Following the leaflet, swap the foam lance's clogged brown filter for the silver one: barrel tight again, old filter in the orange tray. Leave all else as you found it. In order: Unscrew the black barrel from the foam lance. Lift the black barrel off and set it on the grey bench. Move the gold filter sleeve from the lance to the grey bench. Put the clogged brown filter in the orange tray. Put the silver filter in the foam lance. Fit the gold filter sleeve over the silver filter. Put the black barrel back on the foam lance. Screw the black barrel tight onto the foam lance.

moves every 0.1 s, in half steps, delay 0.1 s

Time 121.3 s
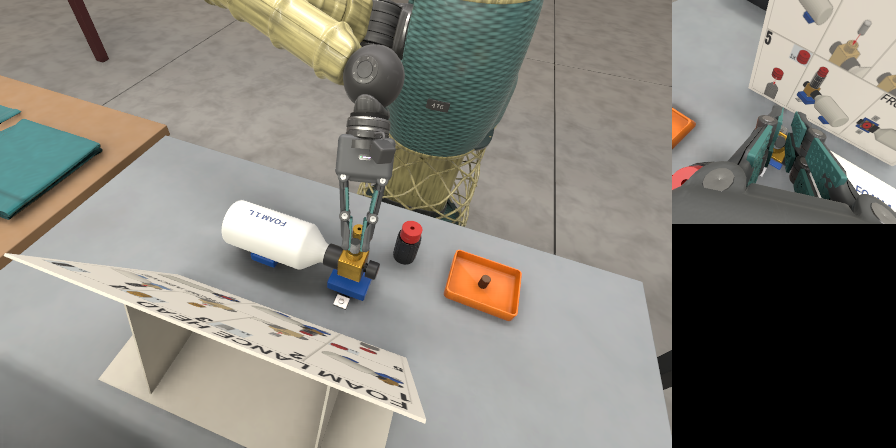C549 R512607336493575434401500510014e430544455

R500510500
R500508500
hold
hold
R500510500
R500512500
R500514500
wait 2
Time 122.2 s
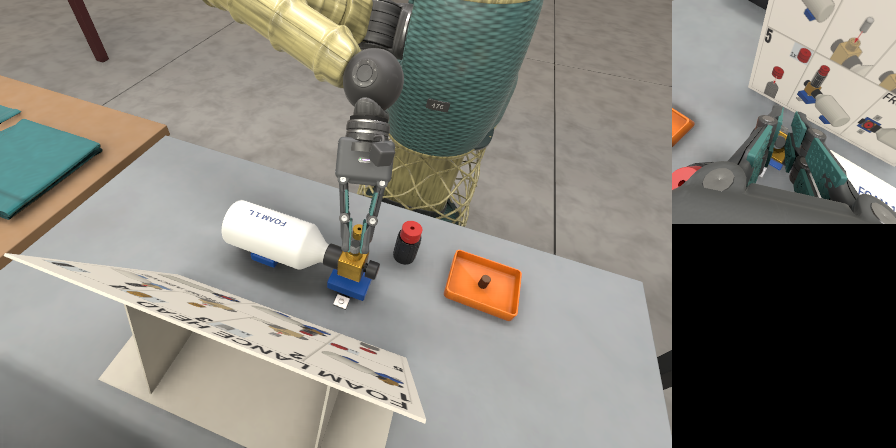C549 R512607336493575434401500510014e430544455

R500506500
R500498500
hold
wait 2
R500500500500500500526
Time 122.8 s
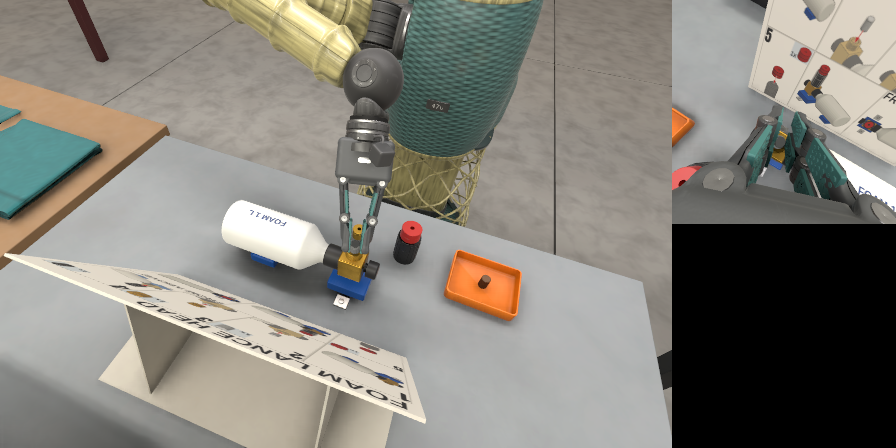C549 R512607336493575435401500510014e430544455

hold
hold
hold
hold
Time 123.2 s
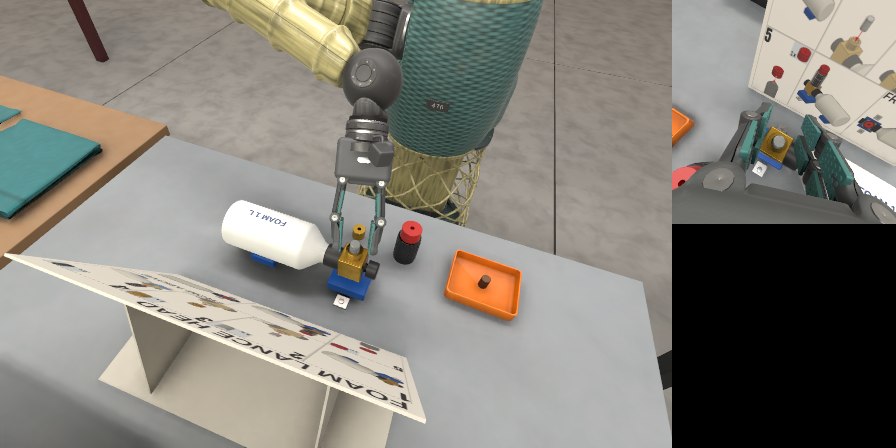C549 R512607336494575435401500510040e430544455

hold
R503476503
R503460510500500500524
R509476539
R513510567e481502531
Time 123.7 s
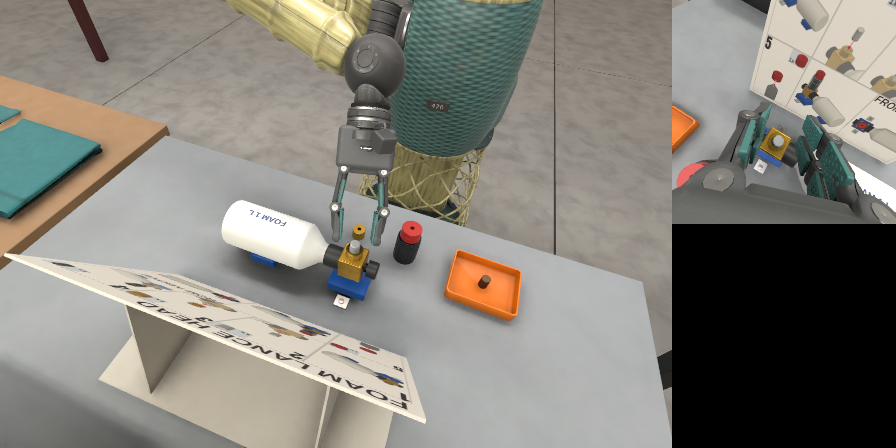C549 R512602340494575434401500510063e429541458

R513536580e476514530
R512548578501498502500
R514554571
R512554562
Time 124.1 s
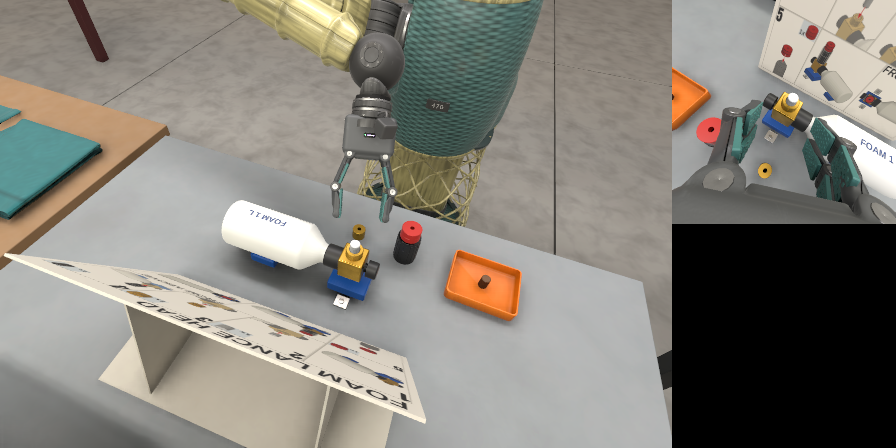C549 R515611356494575434400500509064e425544464

R508548542
R505540525
R502528509
R503516503
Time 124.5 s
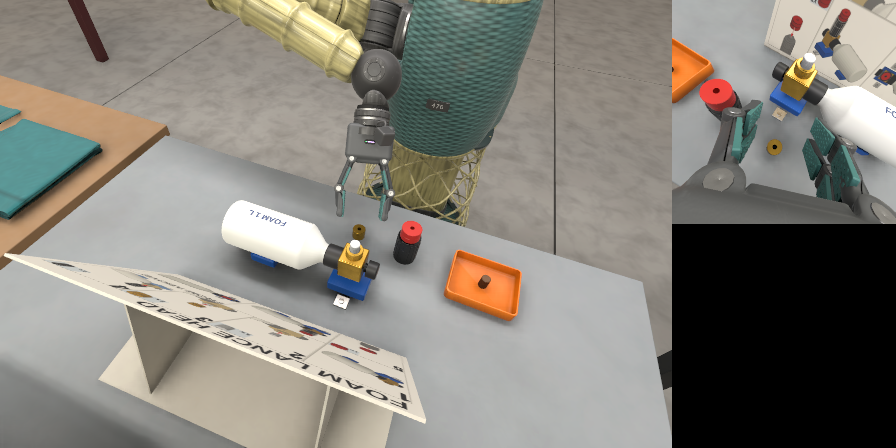C549 R516620363494575435400500509065e423547465

R501506502
R500502500
hold
R502500499
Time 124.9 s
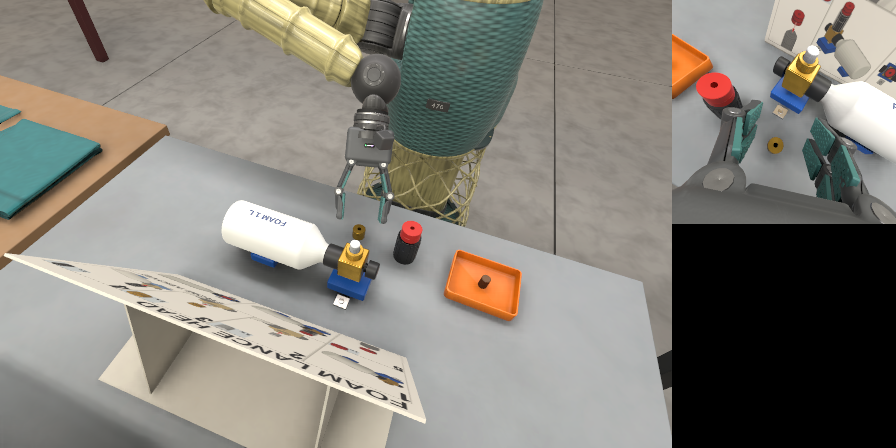C549 R516621363494575435400500509065e423548464

hold
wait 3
R503500500
hold
hold
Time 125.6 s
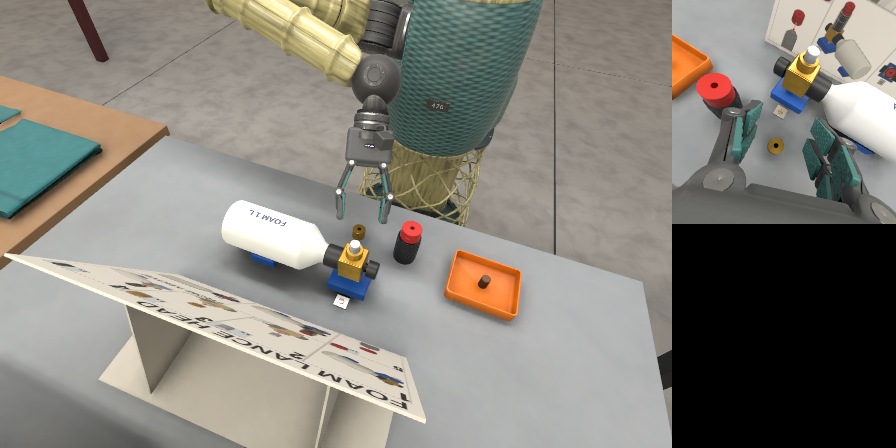C549 R517621363494575435400500509065e423548464

hold
R500516500500500500486
R500532503
R498540501
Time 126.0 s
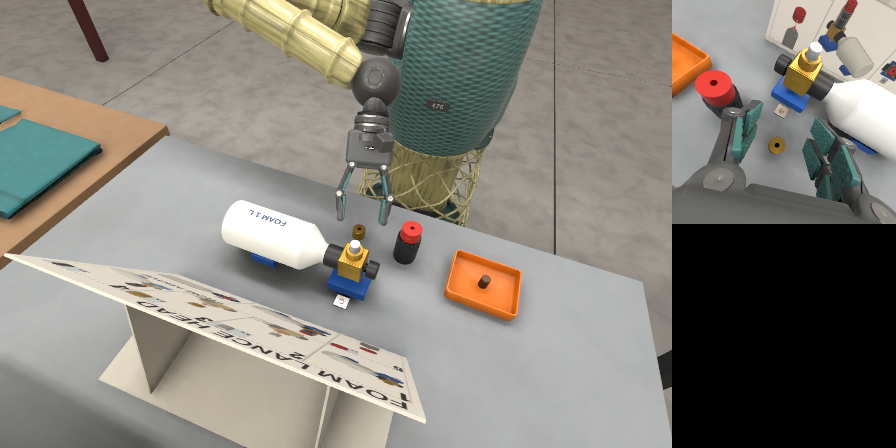C549 R517624363494575435400500509052e423549463

R500540500
R502532499
R503526500e495520491
R501514502
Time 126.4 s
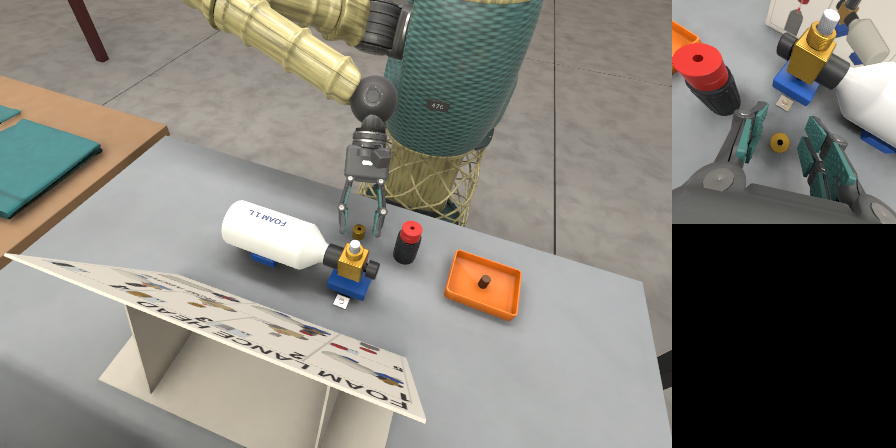C549 R517632363494576435400500509051e422553460

hold
hold
hold
R500500500500500500460
R500500500500500500460
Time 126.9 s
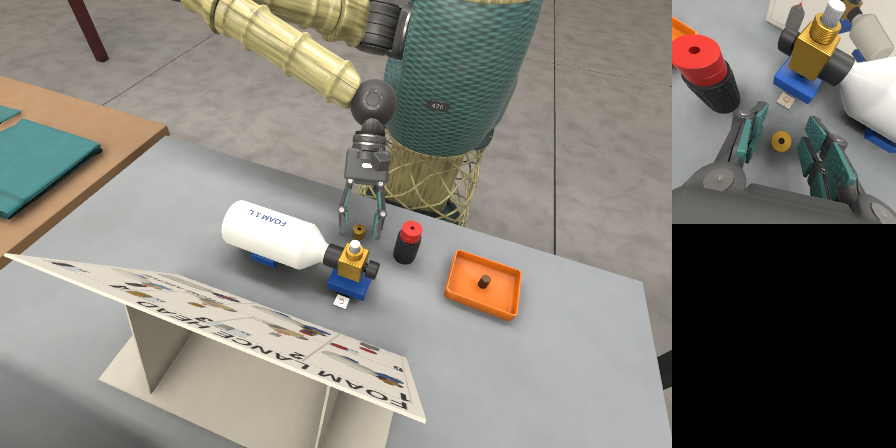C549 R517632363494575435400500509051e422554460

R500500500500500500460
R502500499500500500461
hold
hold
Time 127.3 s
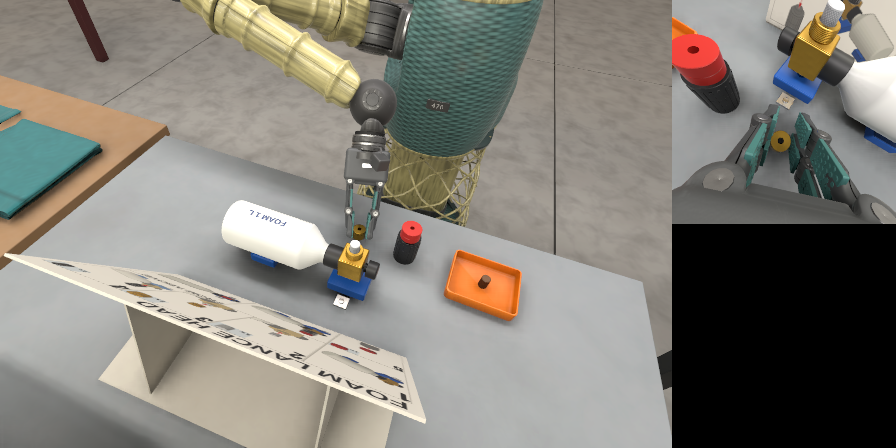C549 R516632363494575435400500509024e422554460

R500500500
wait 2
R500474500
R500446497
R501422492
R498410481
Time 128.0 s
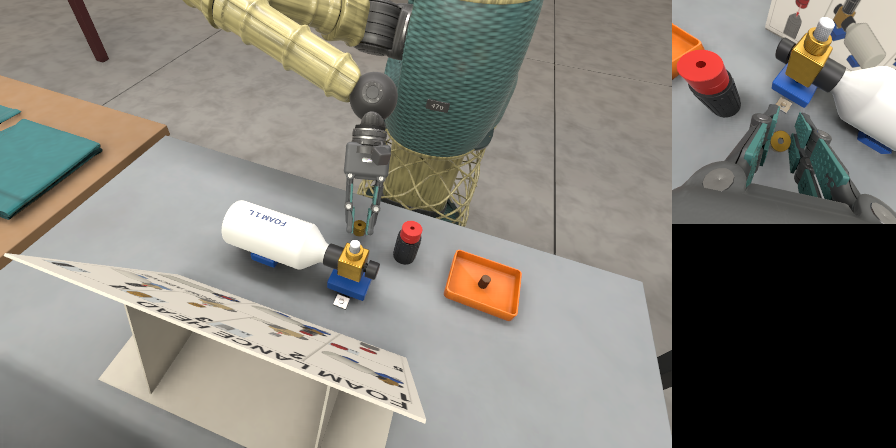C549 R516625363494575435400500509024e423549463

R494408464
R491416448500502500500e516472497
R490432431
R489446419
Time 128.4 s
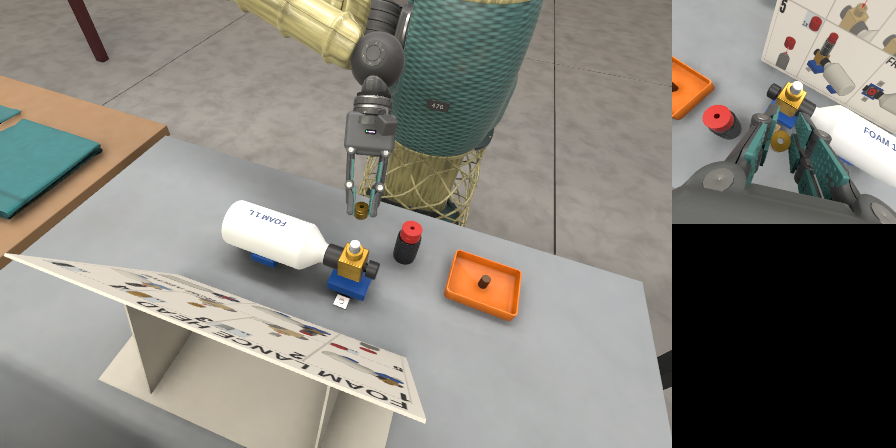C549 R515606354493576435401500510024e427542463

R487462420
R489478432
R492502455
R498518478
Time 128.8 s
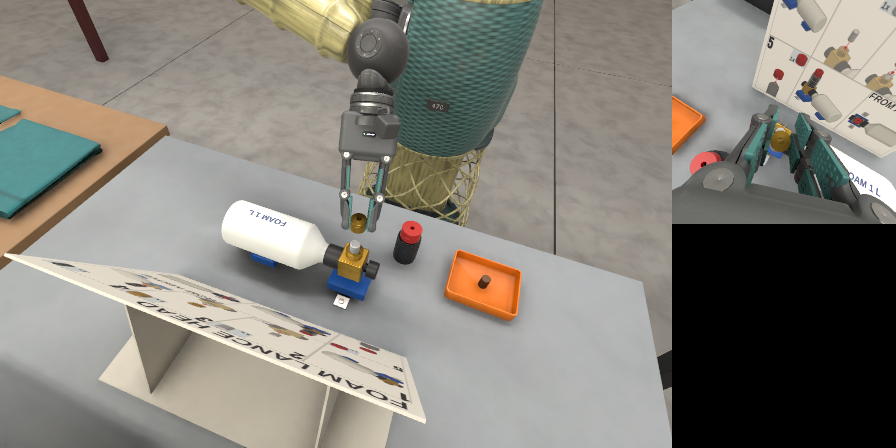C549 R512600337493576435401500510024e431540457

R501516494
hold
hold
hold
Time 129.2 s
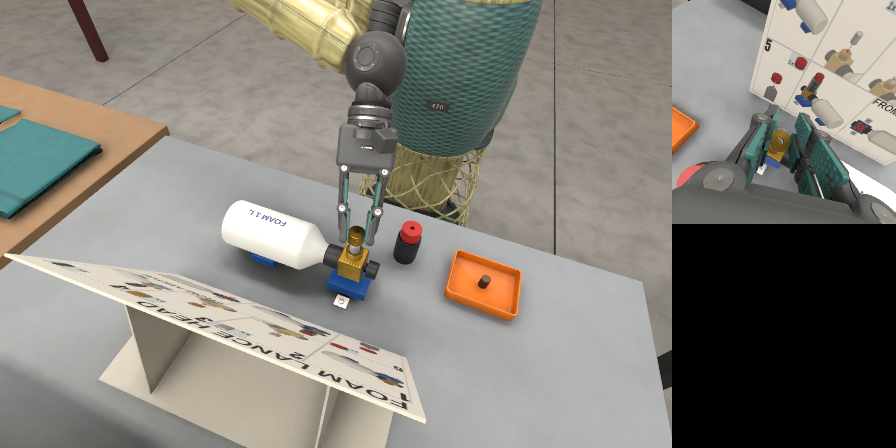C549 R512602336493575435401500510024e431541456

R500504500
R500508500
R500510500
R500510500
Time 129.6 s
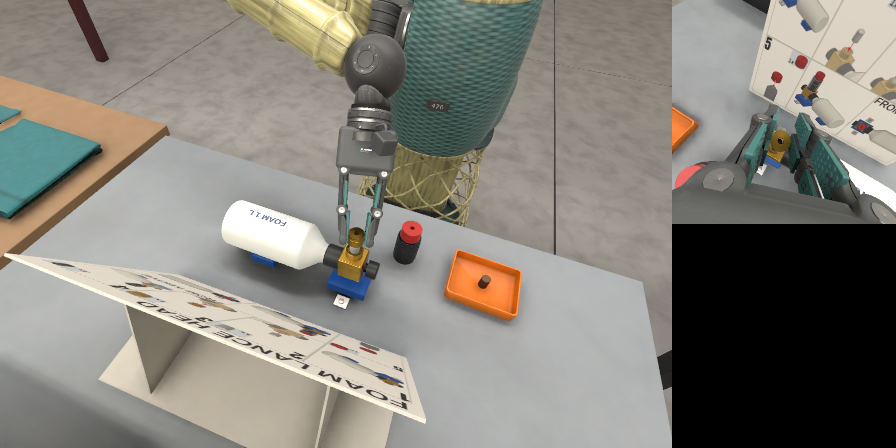C549 R512604336493576435401500510024e431542456

R500510500
R501508502
hold
hold
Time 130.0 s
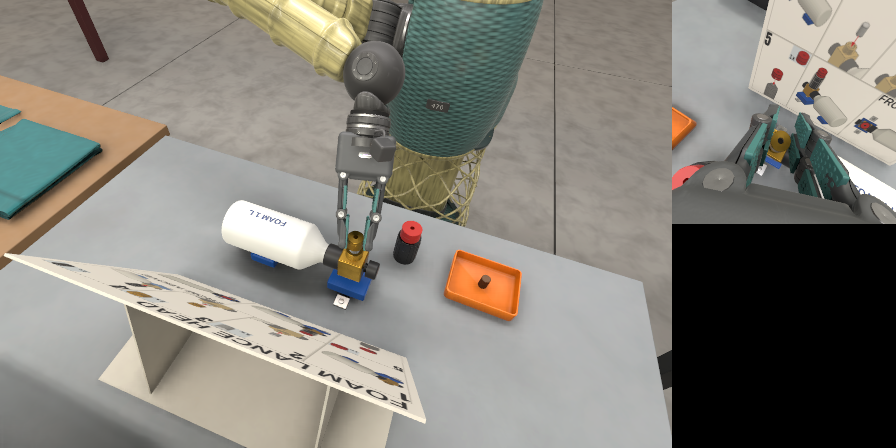C549 R512605336493576435401500510024e430542456

hold
R502502499
R502506499
R500510500
R500510500
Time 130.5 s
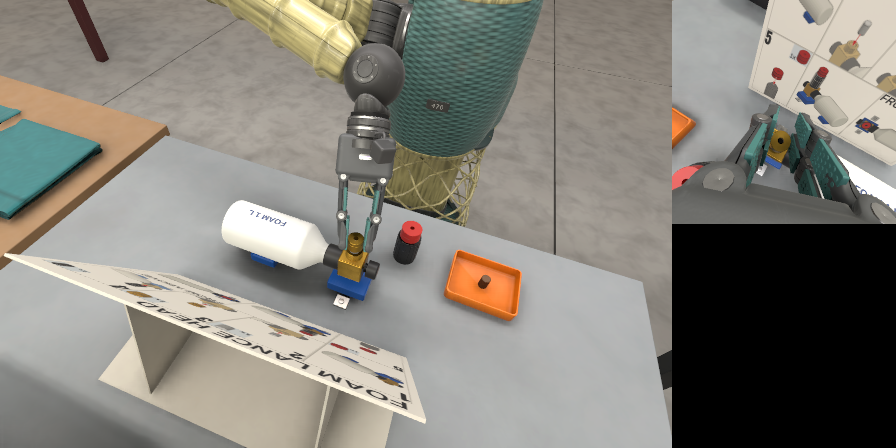C549 R512607336493576435401500510024e430543455

R500508500
R501506502
hold
hold
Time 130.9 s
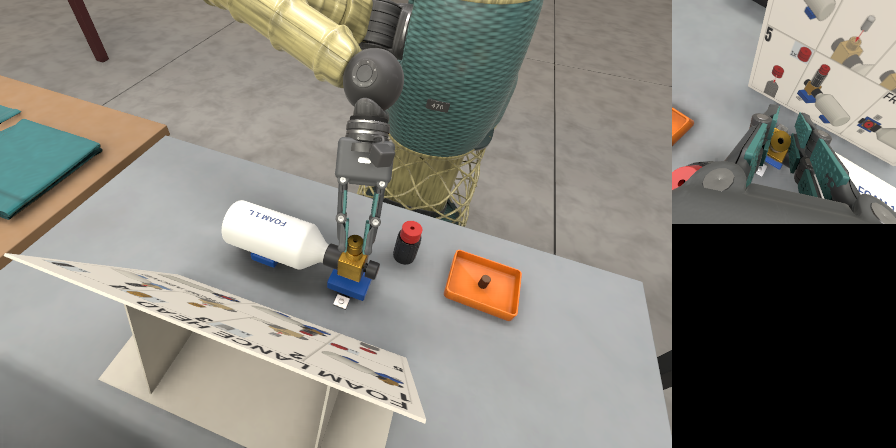C549 R512607336493575435401500510024e430543455

hold
R502504499500500500526
hold
hold
R500498500
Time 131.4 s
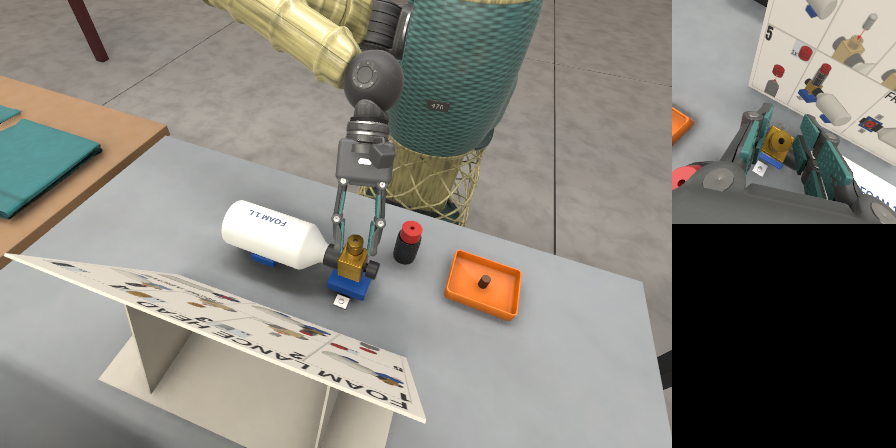C549 R512608336493575435401500510050e430543455

hold
hold
hold
R500478500503500500500
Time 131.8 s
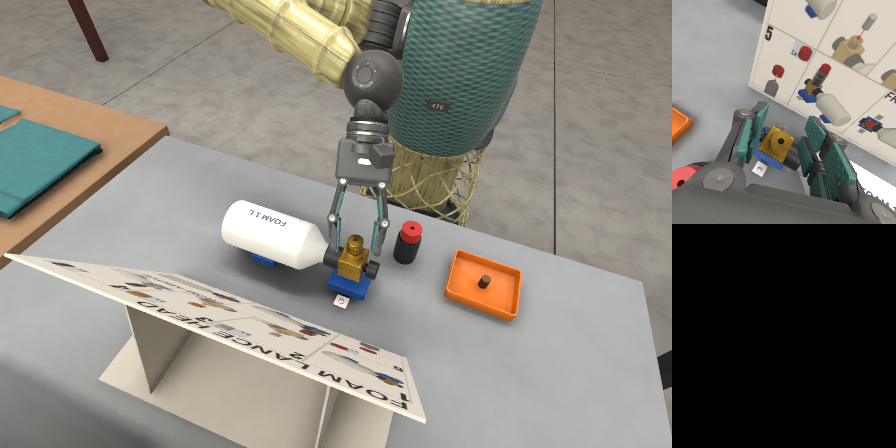C549 R512608336493575435401500510050e430543455

R503458503509498498519
R516454510519494498500
R531468519527490499500
R544486526533488499500e525486474
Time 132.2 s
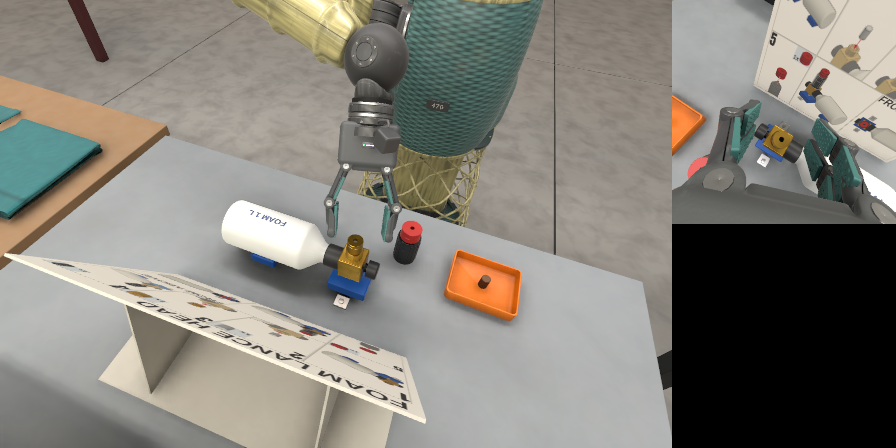C549 R515600338497583445400500506069e433538455

R552500530536486499500
R554512531536486499500
R554516531534488501500
R551520531534488501500
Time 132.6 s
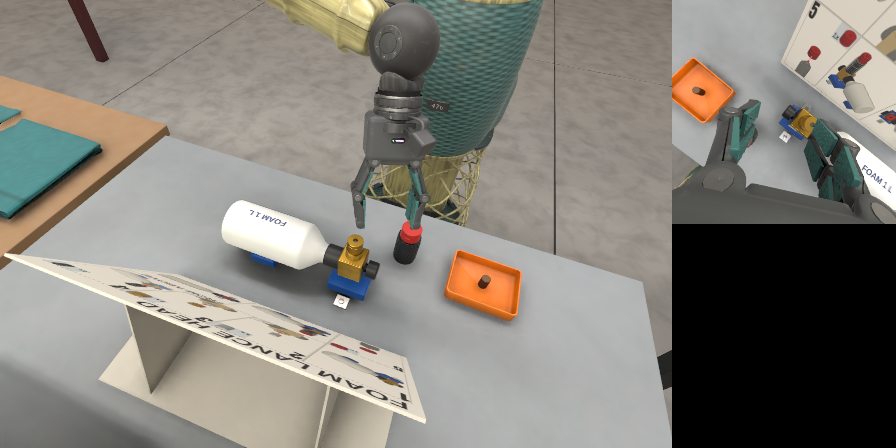C549 R527602346501595470400500495069e440537447

R549522532535488502500
R547524529534488504500
R544524526531488503500
R531526519525492503500
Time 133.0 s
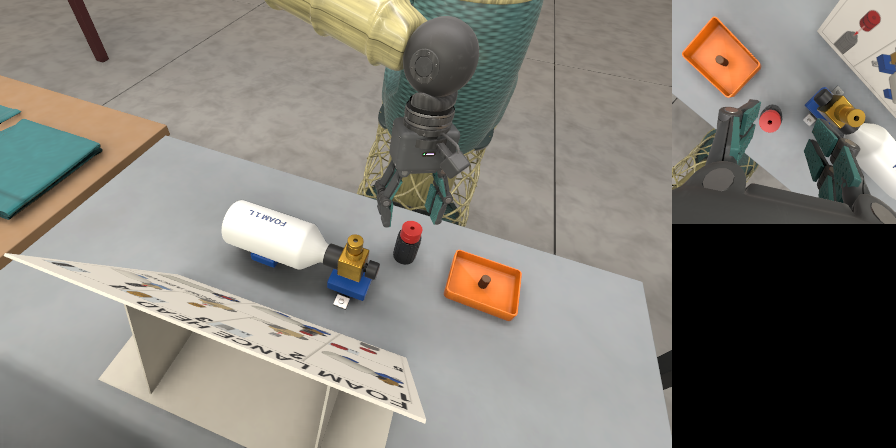C549 R536606351501600491401500487069e448537437

R517526512518494503500
R508520507
R503514503503500500500
R500508500
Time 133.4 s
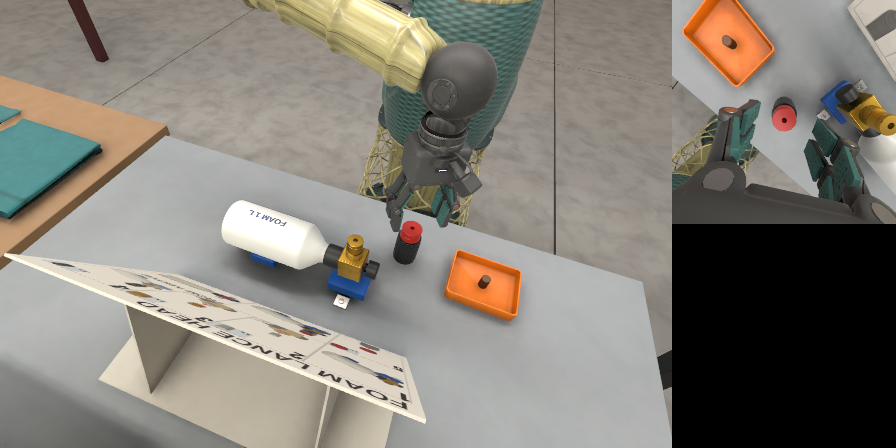C549 R538611353500600500401500484069e450539433

hold
hold
hold
R501526502
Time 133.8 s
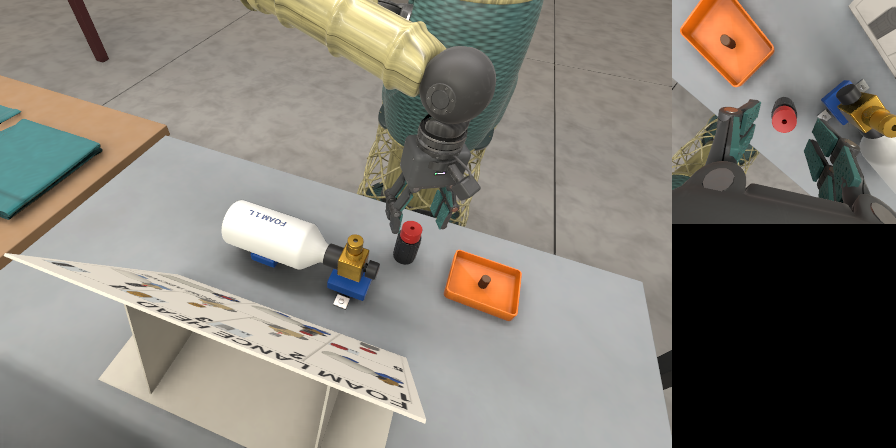C549 R538611353500600500401500485069e450539433

R500554500
R499574498e492536484
R499576498
R498566501
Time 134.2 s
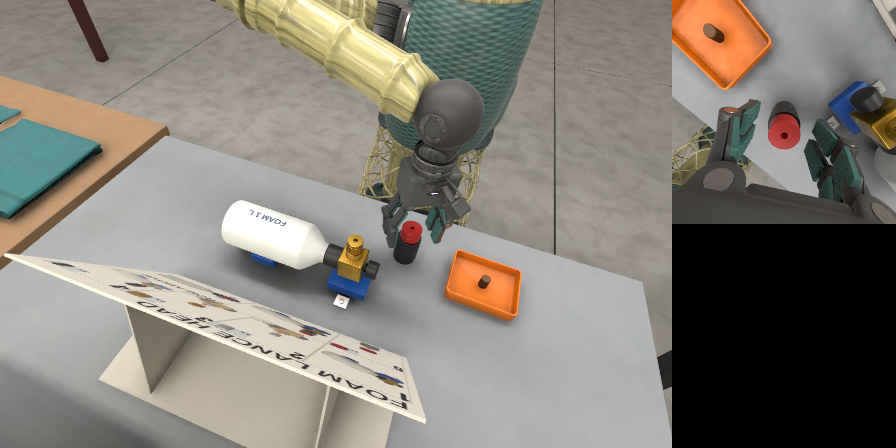C549 R538625353500600500401500485069e449545430

R501548502
R501526502
hold
hold
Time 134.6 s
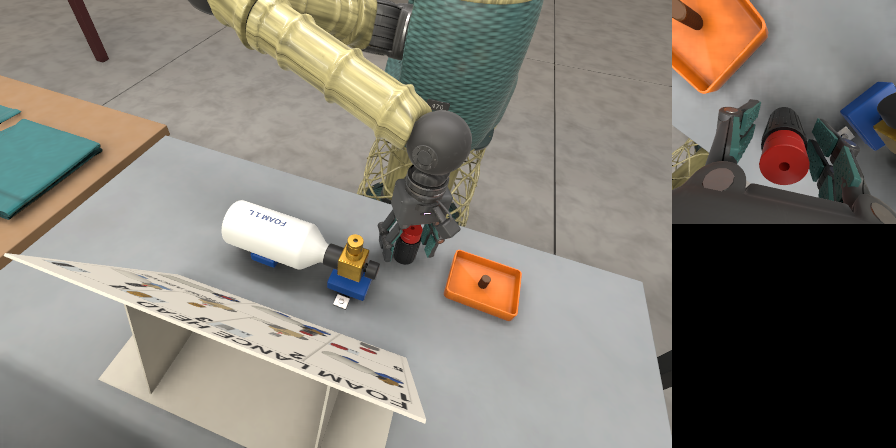C549 R538632353500600500401500485069e449548429

hold
R500498500500500500460
R500500500500500500460
R500500500500500500460
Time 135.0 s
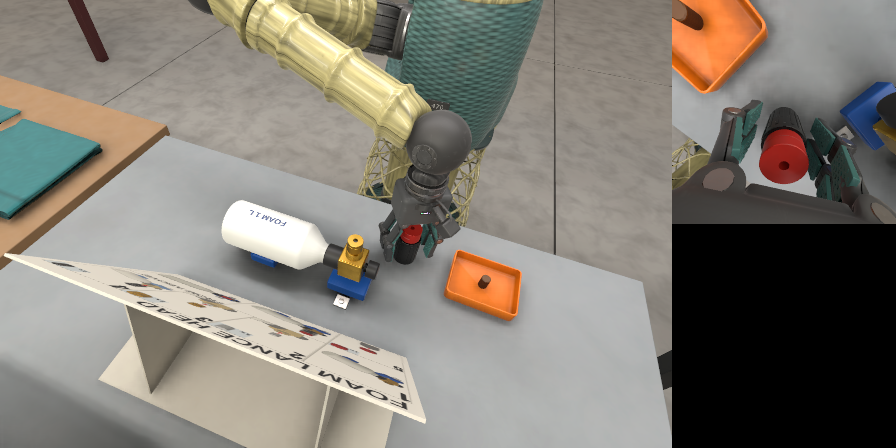C549 R538632353500600500401500485043e449548429

R502500499500500500460
R502500499500500500490
R500500500500500500490
R500500500500500500490
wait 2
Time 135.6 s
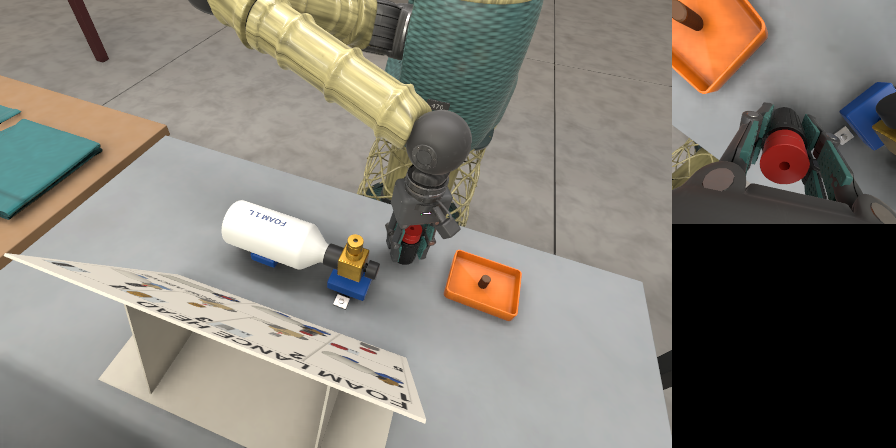C549 R538632353500600500401500485038e449548429

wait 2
R500476500500492500500
R500450500500484500500
R496428498500474500500
R492418496500466500500
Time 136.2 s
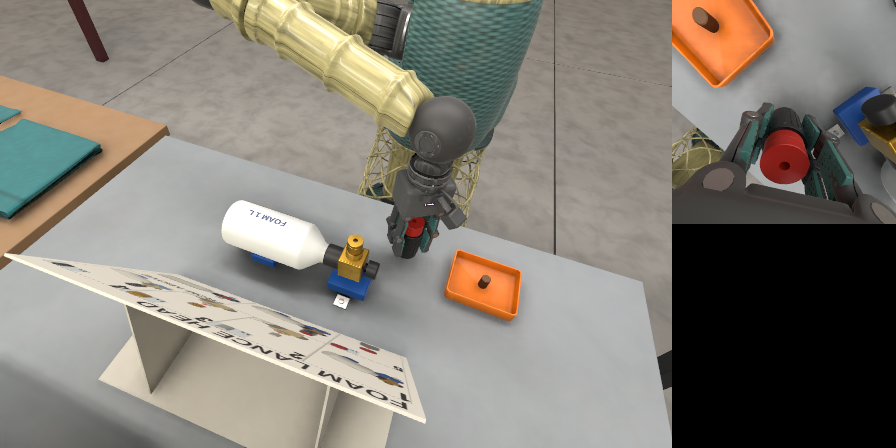C549 R537620352500600500405500470038e449545431

R484416490500464500500
R475418485500464500500e493490513
R461426477501462502500e489498512
R450438471501462502500
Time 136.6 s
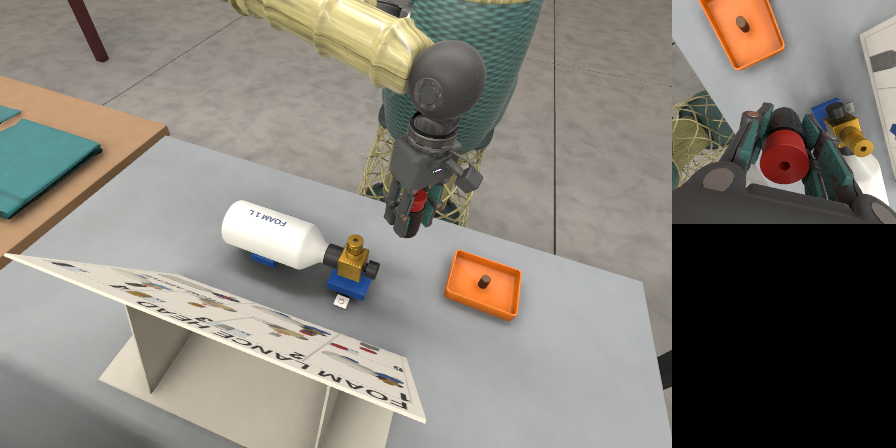C549 R530603348500600500417500445038e447543434

R440452464500462500500
R433466462500464500500
R432480460500466500500
R440490464498468501500
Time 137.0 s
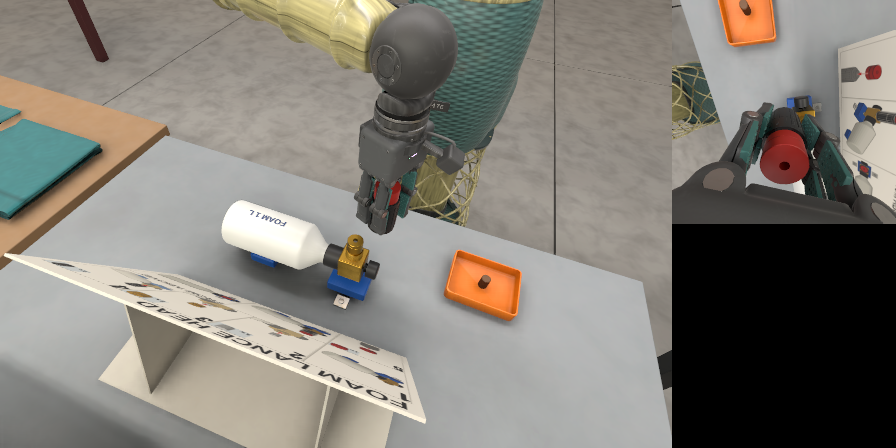C549 R516597340501600501434501424038e444545435

R460506476498478501500
R480518488498488501500
R493516495
hold
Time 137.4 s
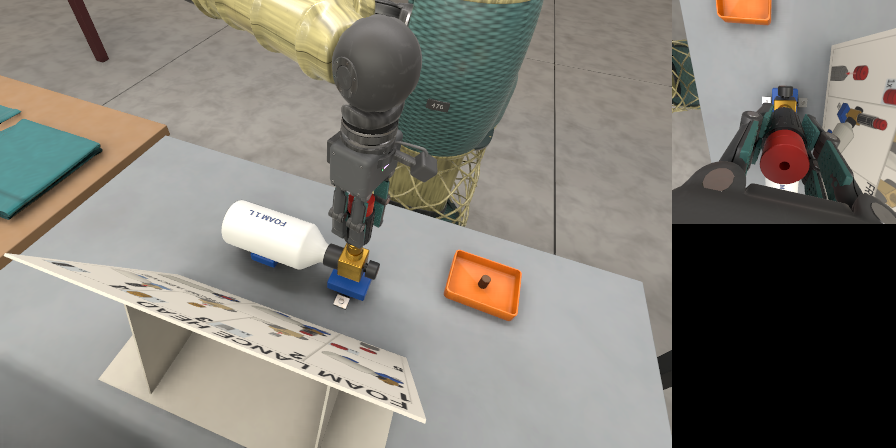C549 R512600338500600500441500419038e442548435

hold
R501498502
R500502500
R500508500
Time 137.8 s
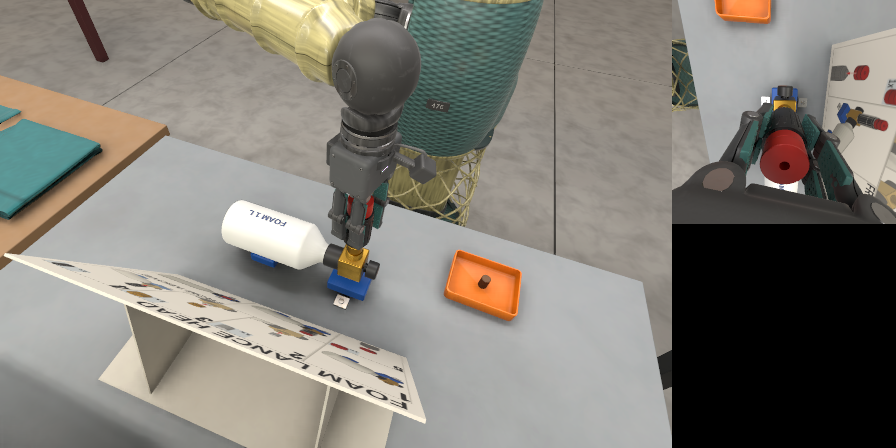C549 R512600338500600500441500419038e442548435

R500516500
R500524500
R500528500
R500524500
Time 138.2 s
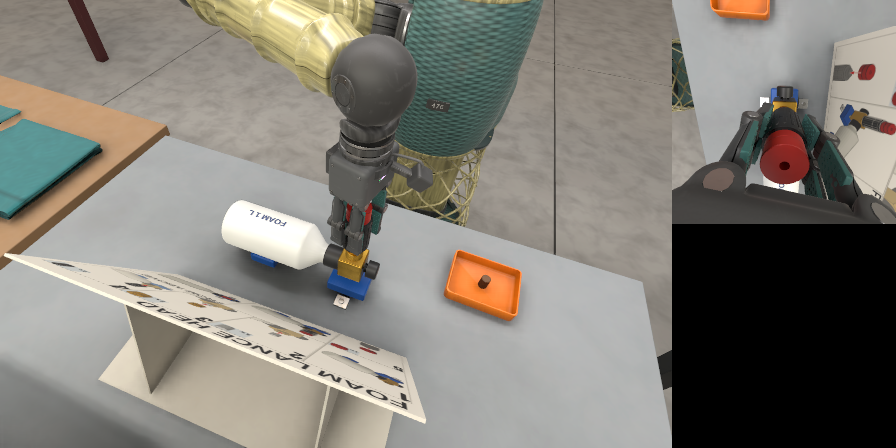C549 R511605338500600500441500419038e442550435

R500520500
R503516500
R503514500
R500510500
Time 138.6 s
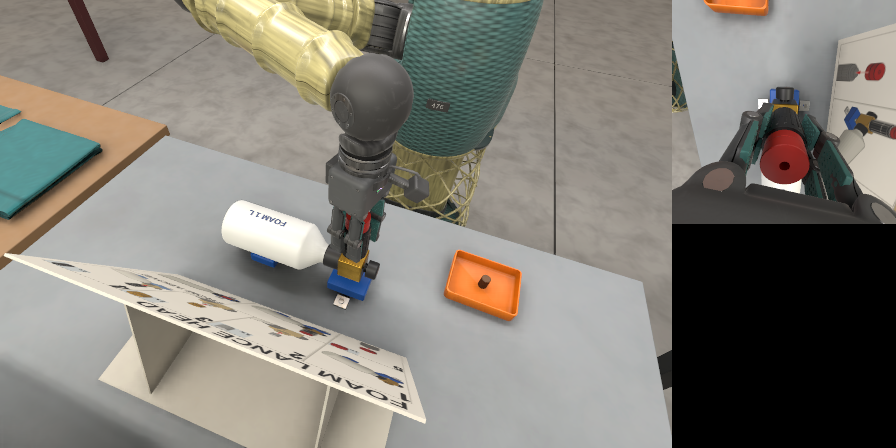C549 R512608338500600500441500419039e441551435

hold
hold
R500504500500530500500
R500504500500562500500e504490502
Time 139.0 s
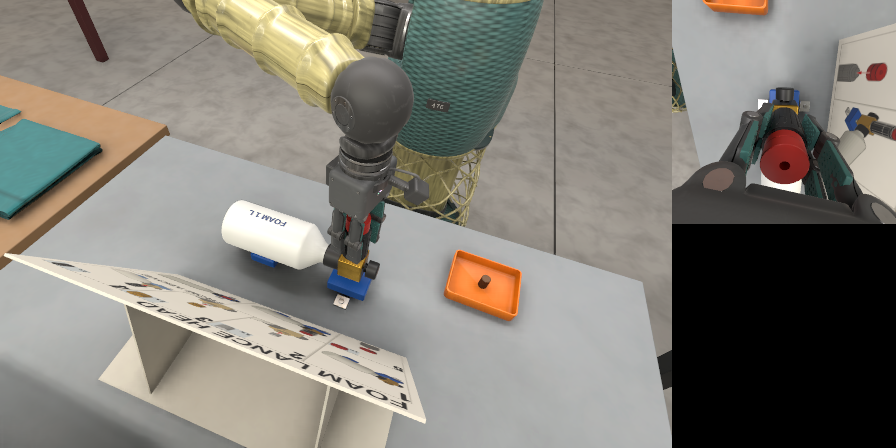C549 R512608338500600500429500429038e441551435

R500504500500586500500
R500504500500598500500
R500504500500604500500
R500504500500606500500
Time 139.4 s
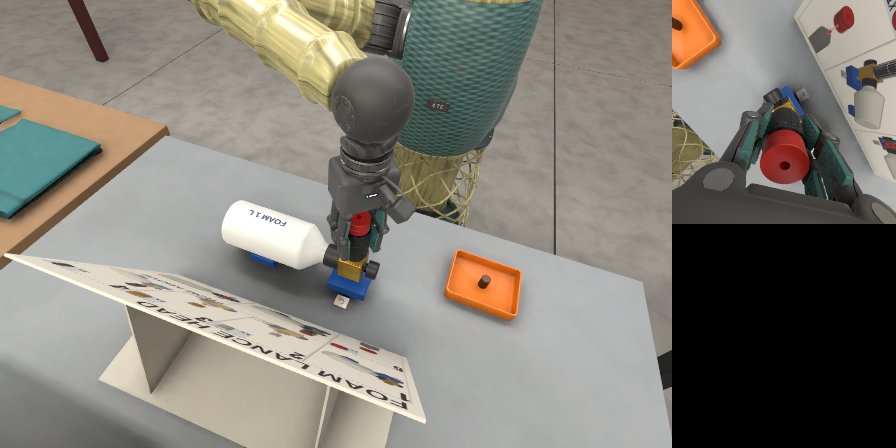C549 R512609338500600500401500484038e443545436

R500504500500604500500e511476507
R500504500500604500500
R499504498500606500500
R499504498499610498500
